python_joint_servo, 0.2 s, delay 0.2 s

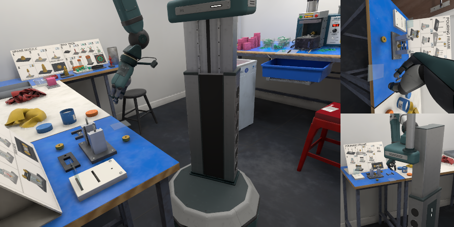R joints 33 62 132 -50 -50, 372 -221 909, -11 -48 -87, 98 10 -18, 9, tips 15 30 124, 15 63 126, 7 43 74. Torso joints 858. Base. Camera 969 345 1164, -80 -46 -39, -46 88 -10
arm.servo_j([0.574, 1.074, 2.305, -0.879, -0.880])
arm.gripper.move(0.009)
arm.move_thumb(0.015, 0.030, 0.124)
arm.move_index(0.015, 0.063, 0.126)
arm.move_middle(0.007, 0.043, 0.074)
torso.move(0.858)
base.move(0.000, 0.000, 0.000)

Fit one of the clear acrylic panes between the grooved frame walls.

arm.servo_j([0.555, 1.157, 2.363, -1.118, -1.291])
arm.move_index(0.015, 0.064, 0.126)
arm.move_middle(0.007, 0.043, 0.073)
